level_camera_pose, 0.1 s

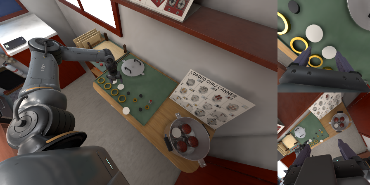R 220 42 126, 4 98 19, 41 16 -90, 94. L -203 715 478, 0 100 -1, 100 0 4, 80. Base. Head 47 63. Camera 788, 0 89 46, 100 0 0
R555510281504598519541516410094 L449679370500600499600500504080 B500500500 E500500

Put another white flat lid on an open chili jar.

L441681377500600500600500496080
